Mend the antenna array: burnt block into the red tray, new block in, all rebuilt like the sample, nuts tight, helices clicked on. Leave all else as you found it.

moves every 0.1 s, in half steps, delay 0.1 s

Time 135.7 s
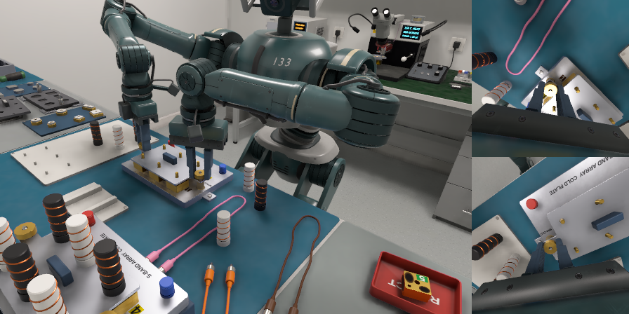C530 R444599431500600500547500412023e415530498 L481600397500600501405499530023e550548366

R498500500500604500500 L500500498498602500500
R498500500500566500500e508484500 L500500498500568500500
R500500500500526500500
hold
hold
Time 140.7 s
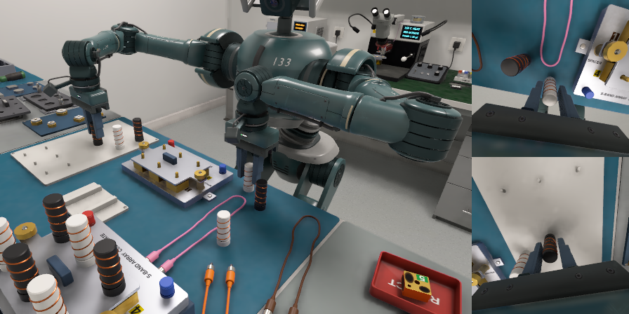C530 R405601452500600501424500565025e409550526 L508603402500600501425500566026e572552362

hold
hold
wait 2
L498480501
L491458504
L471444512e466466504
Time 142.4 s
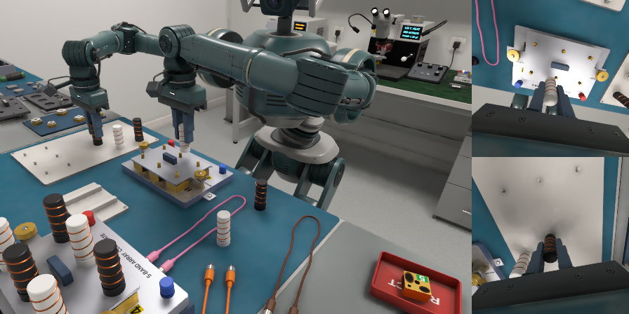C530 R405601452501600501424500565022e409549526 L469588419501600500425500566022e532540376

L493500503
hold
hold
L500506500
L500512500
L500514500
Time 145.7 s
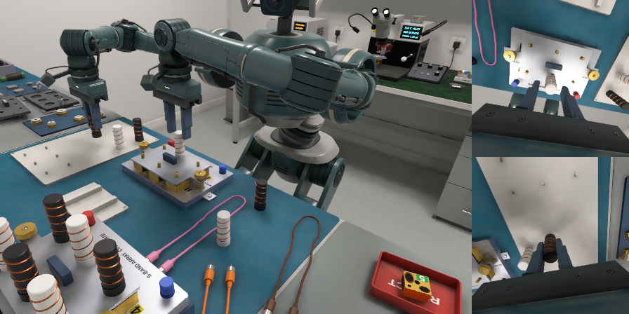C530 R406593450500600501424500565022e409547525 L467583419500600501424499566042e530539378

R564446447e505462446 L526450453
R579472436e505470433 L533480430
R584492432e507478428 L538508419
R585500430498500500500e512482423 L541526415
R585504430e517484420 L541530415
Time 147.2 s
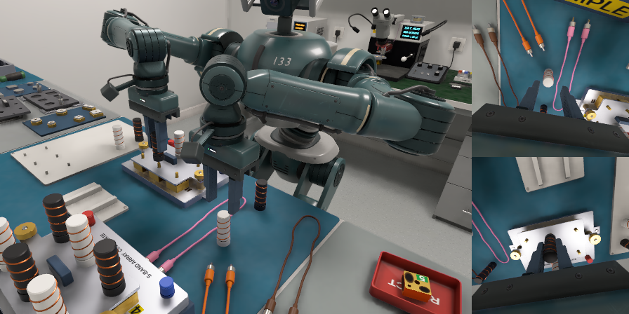C530 R458587408500600501424500565022e423535474 L495591359500600501424499565042e569549362

hold
hold
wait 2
R500504500 L500526502
R498508500 L500552502e509518498
R498512500 L500558502e509518498
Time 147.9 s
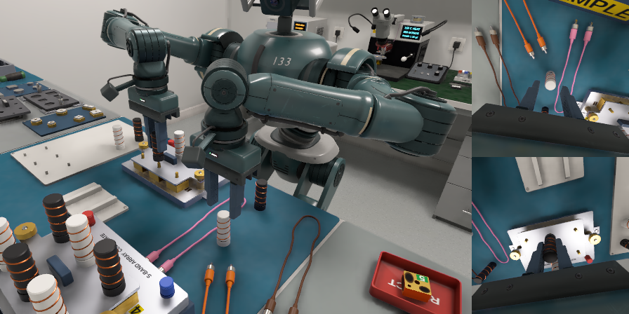C530 R458587408500600500424500565022e423535474 L495593359500600501424499565042e569551362

R500512500 L500548502500500500460
R502516500 L500528502500500500460
R500520500 L500510500500500500461
R500522500
R500522500
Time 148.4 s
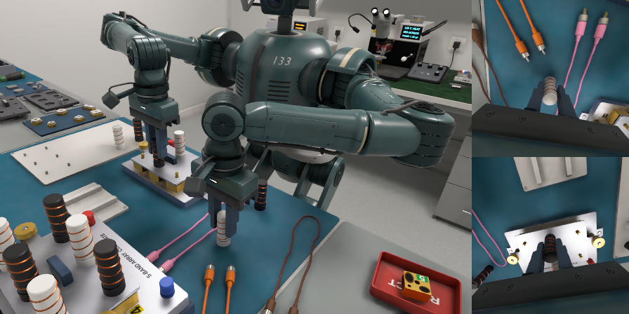C530 R458592408500600501424500565022e422537474 L495603359500600501424499565023e570554362

R500526500
R500530500
R500530500
hold
R500522500
R500512500
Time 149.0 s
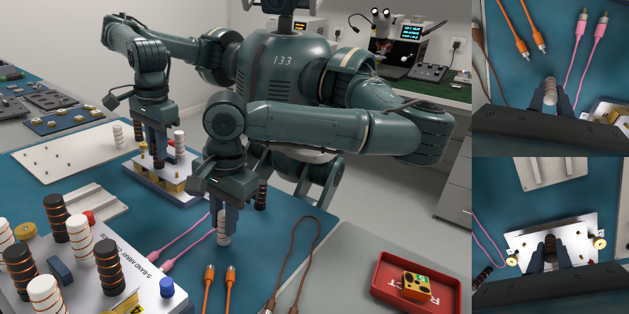C530 R458592408500600500424500565022e422538474 L495603359500600501424499565022e570554362

R502502500
R502494500
R502492500 L500498500
hold
hold
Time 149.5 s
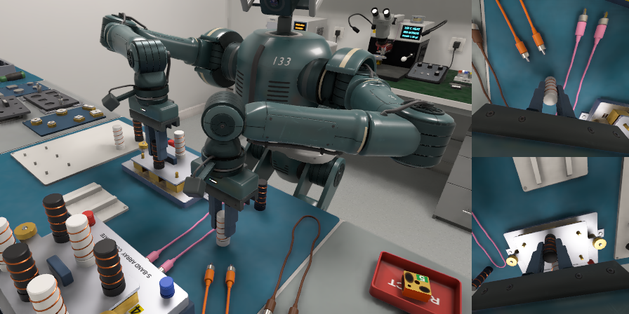C530 R458592408500600500424500565022e422538474 L495603359500600501424499565022e570554362

hold
R502492500500500500520
hold
hold
hold
R498498501 L500498500
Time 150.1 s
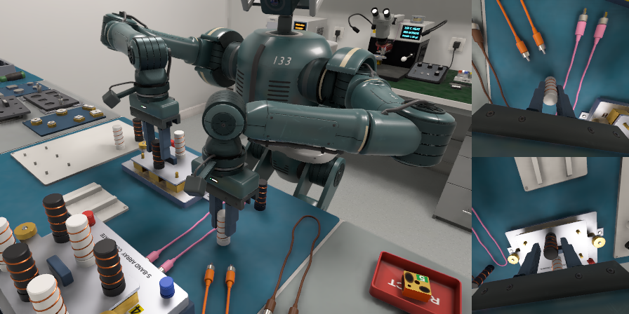C530 R458591408500600500424500565042e422537474 L495603359500600501424499565022e570554362

R500476502 L497480503
R498450501 L491460510
R495426505 L478450532
R487418513e508460518 L462452555
R467444537 L450466570
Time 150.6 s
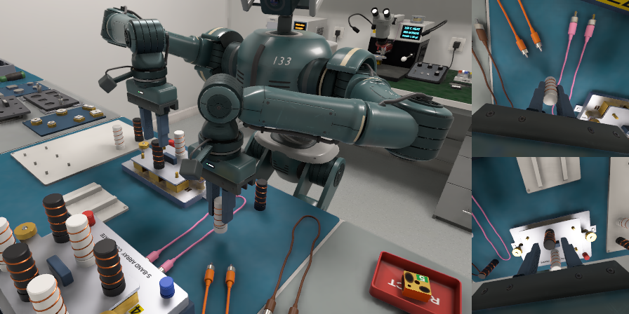C530 R457581409500600500424500565042e423533475 L493596363500600501424499565022e568551362

R445482559 L445480577
R432514570 L442488579e439480514
R429532574 L442490579
R429538576 L445490577
R429540576 L448490574
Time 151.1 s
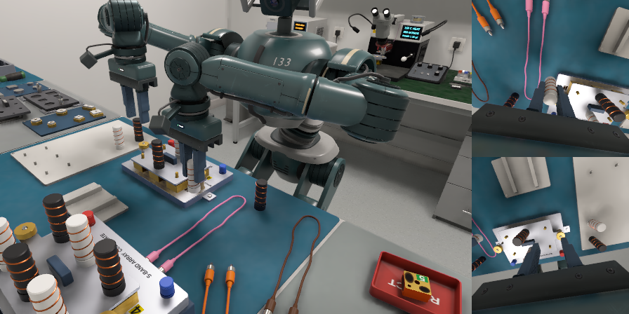C530 R443577424500600500424500565042e415533493 L478590384500600501424500565022e551546366

R429540574e477530587 L458492558
R432538570e486524583 L472494541
R445530557 L487498520
R462522540 L495500505
R481512520
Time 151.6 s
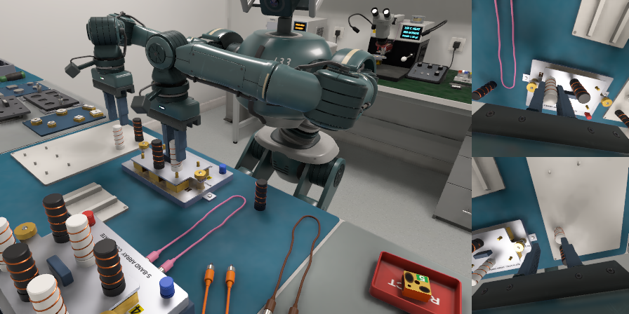C530 R425587444500600500424500565042e410542516 L468588398500600501424499565022e538544371

R494504507
hold
hold
R500526498 L502504499
R500552500 L502508499
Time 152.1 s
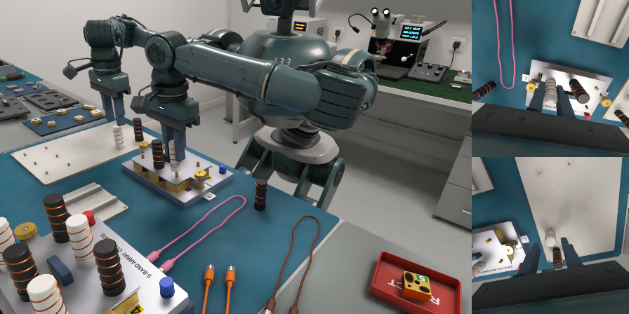C530 R422589446500600500424500565042e409543519 L468588398500600501424499565022e538544371

R500558502 L500512498
R500548502502498500460 L500514500
R500528500500498500460 L500518502
R500508500500500500463 L500520500
R500500500 L500520500
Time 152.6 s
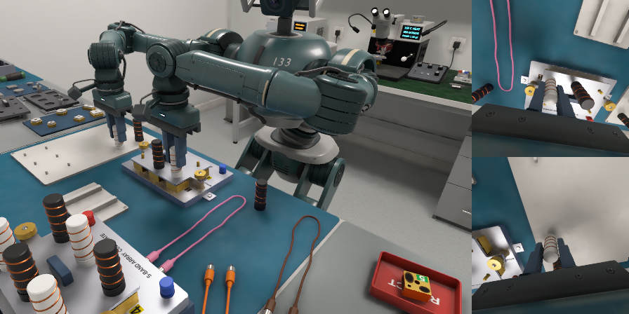C530 R422601446500600500423500564024e408548520 L468592398500600501424499565022e539546371

L500522500
L500528500
L500534500
L500532500
hold
L500524500
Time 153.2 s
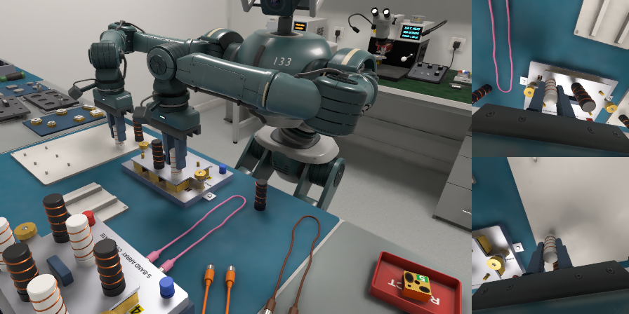C530 R423601447500600501424500565022e408548519 L468593398500600501424499565022e539547370

L500514500
L500504500500500500500
L500496500
L500494500
hold
hold
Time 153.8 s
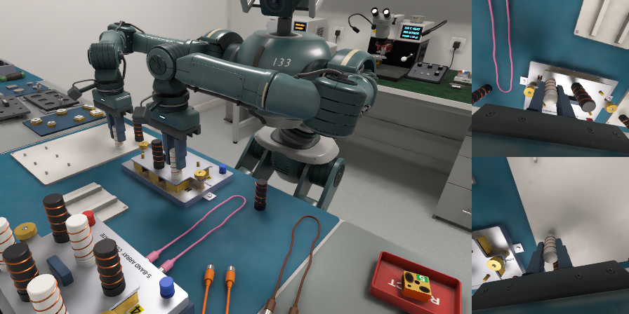C530 R422601446500600501424500565022e408548519 L468593398500600501424499565022e539547370

L500494500500500500520
hold
hold
hold
hold
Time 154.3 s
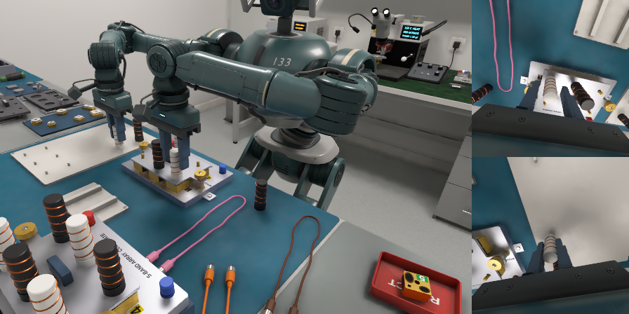C530 R422601446500600501424500565022e409548519 L468592398500600501424499565042e539546370

hold
R503488497 L502488500
R506468491503500497500 L502466500
R522454476505500495500 L502442499
R544450453508500494500e508466432 L507422497e502454511
R558456436510500492500e513464411 L527428492e528444505
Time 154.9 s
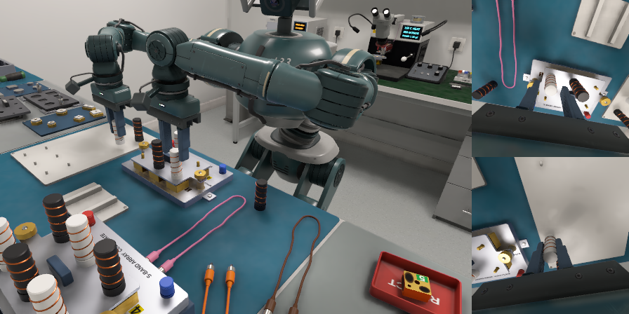C530 R424595444502600503424500565022e409546515 L468585397500600501424499565042e539543371

R566466429510500492500e519472404 L557460487e556462489
R569472426508500492500e527476404 L579498480
R567476427508500492500 L588526476
R553488441506500493500 L590538476
R536506461505500495500 L592542477
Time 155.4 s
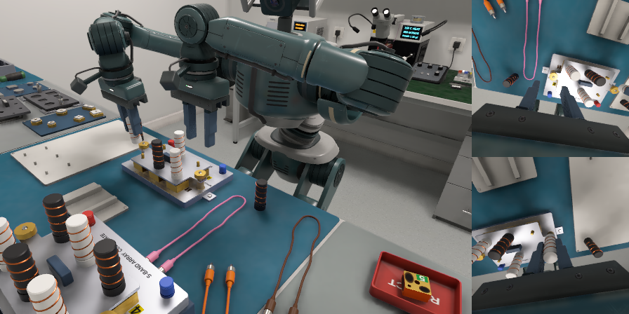C530 R442585425510599512424499565022e415538489 L484577393499600501424499565042e554537367

R519514480 L592544477
L590542476e596526494
L579536480
L559526485
L535518492
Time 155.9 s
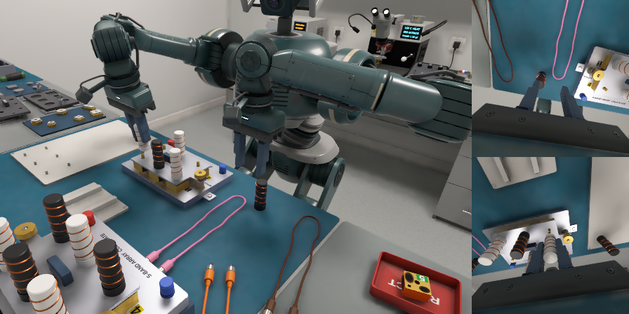C530 R447587419512598515424500565022e418538482 L509588386499600501424499565042e581545363

L513508497
L502502499
hold
hold
R500504500 L500526500
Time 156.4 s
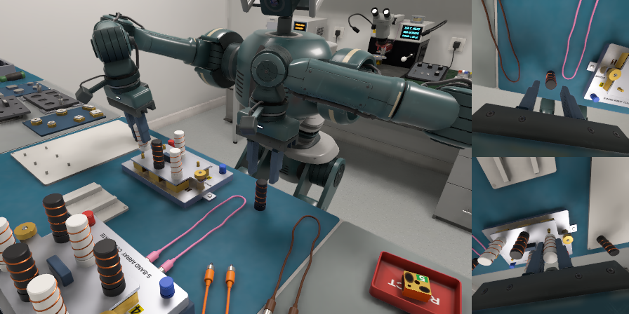C530 R447587419512598515424500564022e418538482 L514591385500600501424499565042e586547364

R500510500 L498552501
R500514500 L498558501
R500514500 L500548502500500500460
R500516500 L500528500500500500460
R500524500 L500508500500500500462
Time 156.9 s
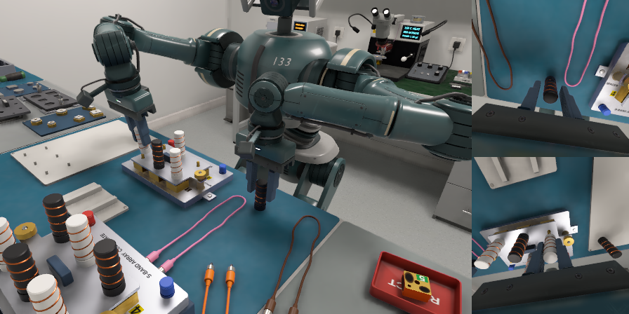C530 R447589419512598514424500564022e417539482 L514603385500600501424499565034e586552363

R500534500
R500544500 L499500498
R500550500
R498556500
hold
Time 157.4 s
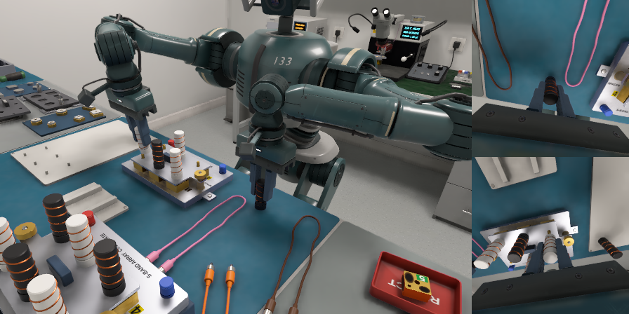C530 R447589419511599513424500564022e417540482 L514603386500600501424499565022e586553363

hold
R497504497500500500500 L497502497
hold
R499504498
L500502500
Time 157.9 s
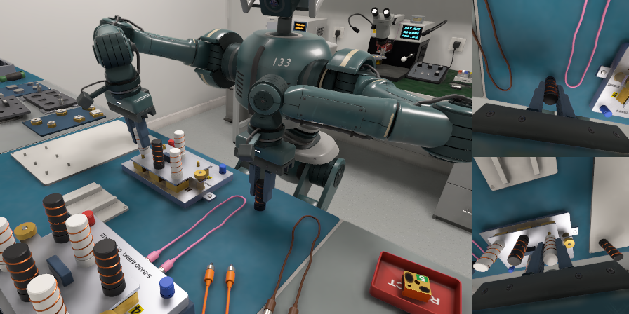C530 R446590419511599513423500564022e417540482 L513603385500600501424499565022e586553363

hold
hold
R500500500498500501500
R498496500490500508500
R497492497485500513500
R497490495485500513500
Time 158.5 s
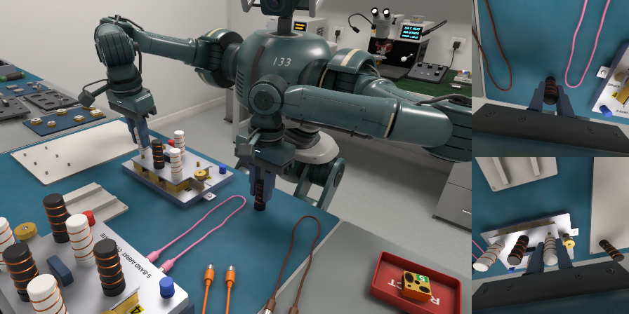C530 R446590419508599510423500564022e417540483 L513603385500600501424499565022e586553363

R497494495490500508500
R499498498495500503500
hold
hold
hold
